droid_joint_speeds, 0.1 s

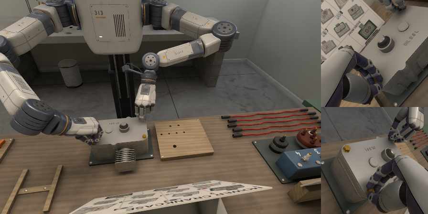R joints 79 26 -93 64 125 -76 -92, 562 -88 116, -2 4 -100, -52 85 4, 1, tips 14 38 123, 23 54 124, 6 55 124, -10 41 58, -22 41 53. L joints 80 47 -106 129 30 -65 80, 454 103 116, 4 -1 -100, -95 32 -4, 0, tips 17 -42 123, 24 -54 124, 6 -54 123, -10 -41 58, -22 -41 53. Torso joints 784. Base. Camera 991 80 604, -76 14 -63, 16 99 3

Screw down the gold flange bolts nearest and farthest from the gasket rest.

[-0.02, 0.56, -0.12, 0.99, -0.56, 1.37, 1.84, 1.00, 0.000, 0.000, 0.000, 0.000, 0.000, 0.000, 0.000, 0.000, 0.000, 0.005, 0.025, -0.014, 0.000, 0.000, 0.000, 0.60, 0.11, -0.64, -0.39, 1.11, 1.60, -2.08, 1.00, 0.000, 0.000, 0.000, 0.000, 0.000, 0.000, 0.000, 0.000, 0.000, 0.000, 0.000, 0.000, 0.000, 0.000, 0.000, 0.019, 0.000, 0.000, 0.00]
